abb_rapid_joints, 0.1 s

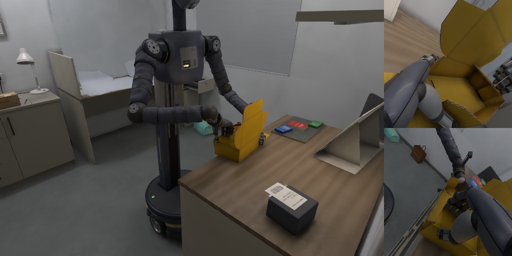R joints 33 38 -43 96 91 -74 -66, 442 -108 914, -3 17 -98, -17 97 18, 44, tips 15 18 125, 21 78 125, 4 75 125, -12 76 122, -27 78 109. L joints 2 25 -22 80 121 -40 -24, 471 83 858, -7 -97 -23, -100 9 -4, 96, tips 14 34 109, 21 -127 109, 4 -125 112, -12 -124 110, -27 -121 88. Torso joints 786. Base. Camera 1060 -906 1442, -65 63 -43, 70 71 -1
T_ROB_R: MoveAbsJ [32.6,37.8,-43.5,96.2,90.8,-74.5,-66.0], vmax, fine, tool0;
T_ROB_R: g_MoveTo 43.8;
T_ROB_R: Set_thumb [15.0,17.7,124.8];
T_ROB_R: Set_index [21.0,77.7,125.3];
T_ROB_R: Set_middle [3.9,75.4,125.1];
T_ROB_R: Set_ring [-12.4,75.7,121.9];
T_ROB_R: Set_little [-27.3,78.3,109.5];
T_ROB_L: MoveAbsJ [2.2,25.3,-22.4,80.2,120.6,-40.4,-24.5], vmax, fine, tool0;
T_ROB_L: g_MoveTo 96.0;
T_ROB_L: Set_thumb [14.4,33.8,109.3];
T_ROB_L: Set_index [20.9,-127.2,109.3];
T_ROB_L: Set_middle [4.0,-125.4,112.5];
T_ROB_L: Set_ring [-11.9,-124.1,110.3];
T_ROB_L: Set_little [-27.4,-120.8,88.3];
Set_torso [786.2];
Set_base [0.0,0.0,0.0];

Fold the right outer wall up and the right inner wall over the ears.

T_ROB_R: MoveAbsJ [32.5,37.7,-43.5,96.0,90.8,-74.5,-66.1], vmax, fine, tool0;
T_ROB_R: g_MoveTo 43.9;
T_ROB_R: Set_thumb [14.9,17.8,124.8];
T_ROB_R: Set_index [21.0,75.7,125.3];
T_ROB_R: Set_middle [4.7,77.3,126.1];
T_ROB_R: Set_ring [-12.4,75.5,121.9];
T_ROB_R: Set_little [-27.3,78.2,109.5];
T_ROB_L: MoveAbsJ [1.9,25.3,-22.4,79.9,121.9,-41.4,-22.1], vmax, fine, tool0;
T_ROB_L: g_MoveTo 95.5;
T_ROB_L: Set_thumb [14.1,33.4,108.8];
T_ROB_L: Set_index [21.1,-125.5,110.5];
T_ROB_L: Set_middle [4.2,-124.6,113.3];
T_ROB_L: Set_ring [-11.9,-123.4,110.7];
T_ROB_L: Set_little [-19.2,-123.7,82.4];
